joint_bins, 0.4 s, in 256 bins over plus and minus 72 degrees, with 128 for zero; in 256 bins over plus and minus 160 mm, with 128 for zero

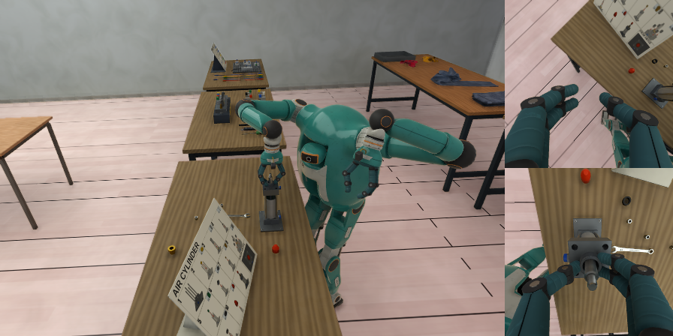R joints 112 28 -73 89 -77 93 -68, 408 59 213, 3 -2 -100, 89 -46 3, 21, tips 0 -19 144, 12 20 146, -12 19 146. L joints 132 121 -88 127 -77 95 -47, 331 421 339, 42 8 -91, 16 -99 -2, 30, tips 0 24 146, 12 -23 147, -12 -23 147. Torso joints 479. Base. Camera 1052 973 940, -45 -74 -51, -84 54 -3

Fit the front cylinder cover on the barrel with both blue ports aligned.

128 128 128 129 128 128 128 12 128 128 128 128 128 128 128 128 128 128 128 128 128 128 128 128 61 128 128 128 128 128 128 128 128 128 128 128 128 128
